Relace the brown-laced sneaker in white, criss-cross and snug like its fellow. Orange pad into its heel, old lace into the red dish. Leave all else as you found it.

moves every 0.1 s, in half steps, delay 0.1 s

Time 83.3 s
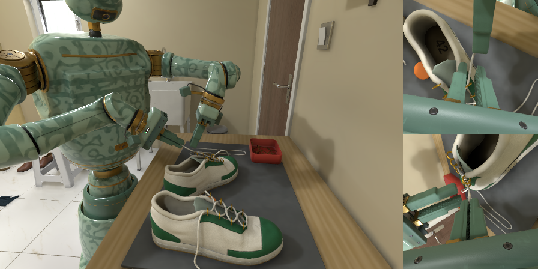C522 R490565400581555521445583494002e399540333 L495567399461592491494508600014e528521476

hold
hold
hold
hold
L496510500500494509500
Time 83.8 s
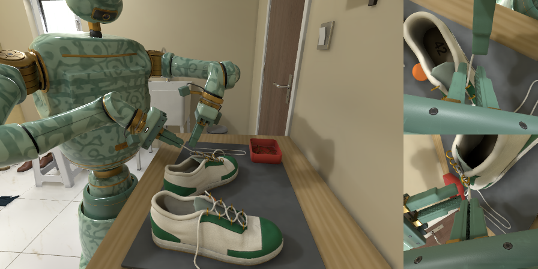C522 R490565400581555521445583494002e399540333 L495567399461591491494508600014e528521476

L492518498500488518500
L490522497499490515500
L490518497
L491510500
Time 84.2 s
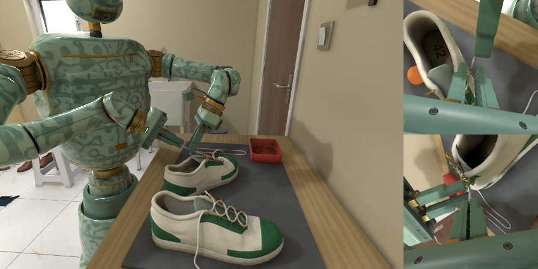C522 R490565400581555521445583494002e399540333 L493571398453588488487507599014e528526478

L496502500500500500500
hold
L500500500500500500487
hold
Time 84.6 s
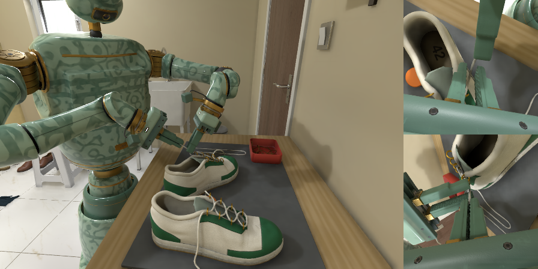C522 R490565400581555521445583494002e399540333 L492572398453588488487507599002e528526477

hold
hold
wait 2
R500498500500500500510
R500498500500500500509
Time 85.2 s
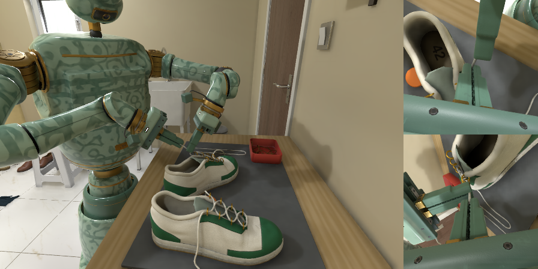C522 R490565400581555521445583494012e399540333 L492572398453588488487507599001e528526477

hold
R499500502
R491494500
R475484496
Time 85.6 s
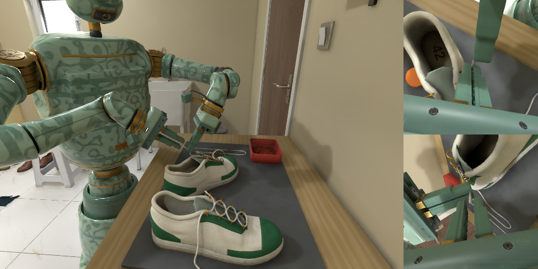C522 R490565400581555521445583494011e399540333 L492572398453588488487507599001e528526477

R471480494
R483488498 L499498502
hold
hold
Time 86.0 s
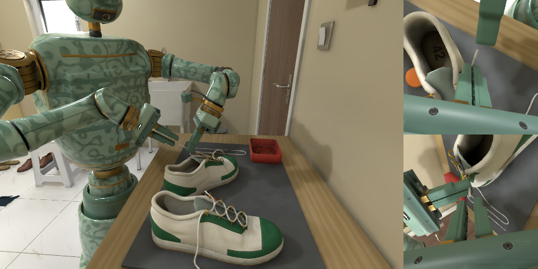C522 R486562399581555521445583494011e396538331 L493572398453588488487507599001e528526478

hold
hold
hold
hold
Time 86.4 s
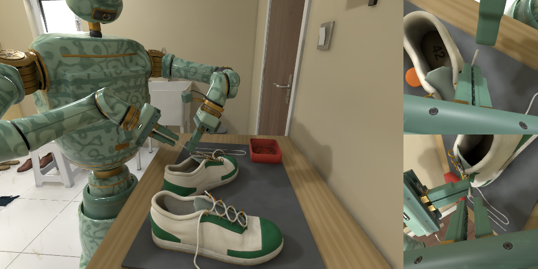C522 R486562399581555521445583494011e396538331 L493572398453588488487507599001e528526478

hold
hold
hold
hold
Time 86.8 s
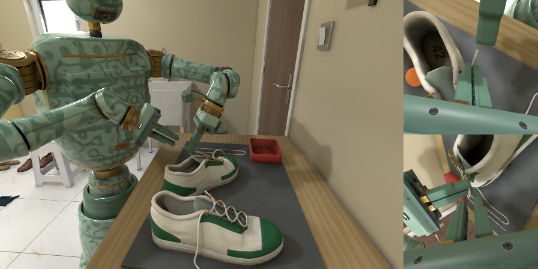C522 R486562399581555521445583494011e396538331 L493572398453588488487507599001e528526478

hold
hold
hold
hold
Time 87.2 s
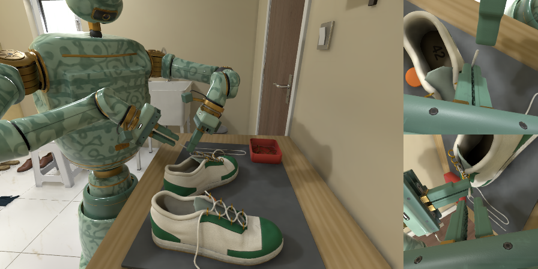C522 R486562399581555521445583494011e396538331 L493572398453588488487507599001e528526478

hold
hold
R502496492520508506500 L501488498507484490500
R506494483541518512500 L504476497516466481500
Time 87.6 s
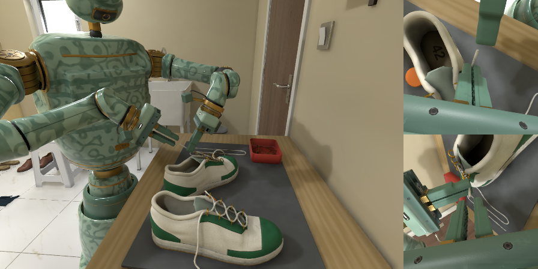C522 R486562399580556522443582499011e395538331 L493571398456589488484506598001e528525477

R507494477553524519500 L508468497519460476500
R510494476557526520500 L514472498521460477500
R510494476558528523500 L526476498519460476500
R511494474559528526500 L535480498519460476500
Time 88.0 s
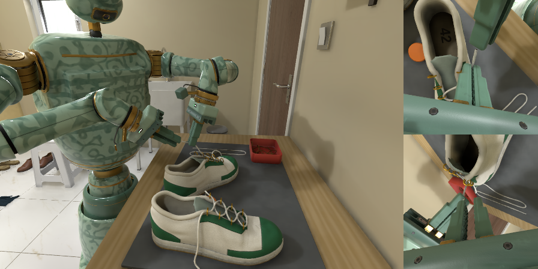C522 R488561394577556531436565540011e391538330 L496566397475596491456498590001e528517474

R511492474558528528500 L538484500519460476500
R512492472557530529500 L538492501521460477500e491474473
R512494472558532532500 L534500499521458477500
R512494472560530533500 L532508499519460476500
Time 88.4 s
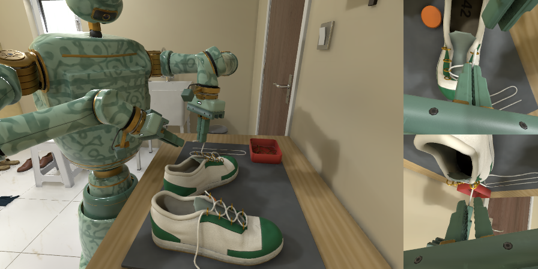C522 R491559388572558539438526574011e389536329 L504564397494600500431495572001e526511468

R512492472559530535500 L528514499519460476500
R513492471557532538500 L524518501519460476500
R515494472556532540500 L520520501518462478500
R515494472557532543500 L517520502517466480500
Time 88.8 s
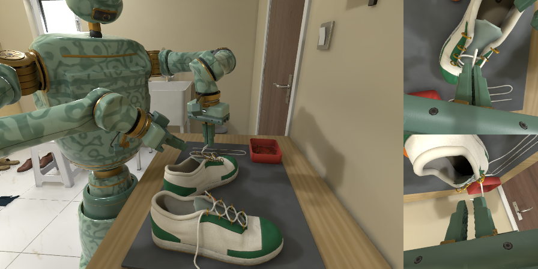C522 R494558382567558547454482587011e390535328 L509567397507599512415500552001e524508462

R513494471556532544500 L509522500513476484500
R513494471555532546500 L501520498508484488500
R513494471553532550500 L498514499505492496500
R514494473550530548500 L498504499501496498500
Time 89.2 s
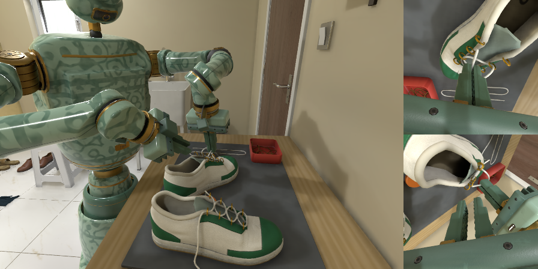C522 R497557375558557558492434574011e394532328 L511571397515596522407505537001e520508455

R509496482529518531500 L499500502
R503498495511506513500
hold
hold
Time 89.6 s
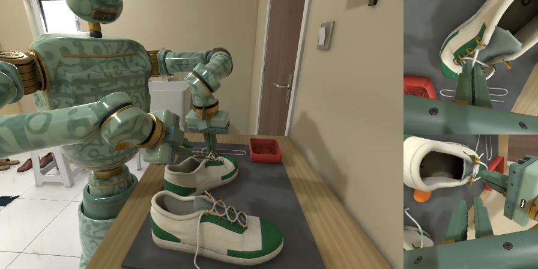C522 R498557372554557561508424564011e396530329 L511572397515596522407506537001e520508455

hold
R498500499498502499500 L497502496
R495502497497502496500 L494504490
R493504496497502496500 L493504487
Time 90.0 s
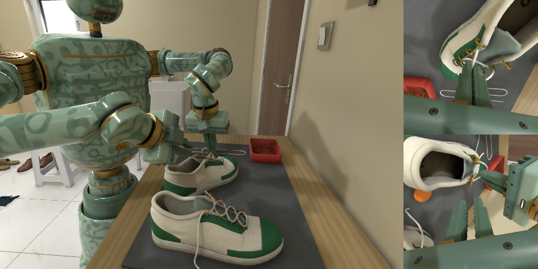C522 R498557372556557560508424565011e395530329 L511572396515596522407506537001e519509454

R495504497496502498500 L494502490500498500500
R496506498496502498500 L490500493500482496500
R497506501496502498500 L487498495499462488500
R499508502496502500500 L484498496499452484500
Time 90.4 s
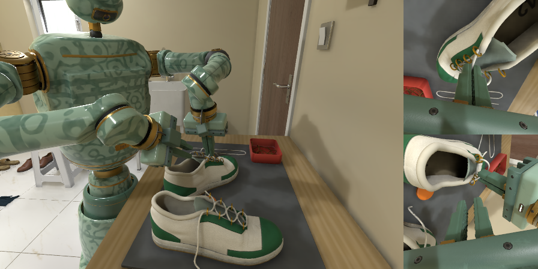C522 R498558372557558558507426566011e394531328 L509572394515596524404509525001e517509451

R503506504494502499500e503490499 L484500496497452485500
R508506506494502499500 L489504495486458493500
R512508508495502502500 L492506494474468502500
R514510512495502502500 L496508495463482510500e537550559
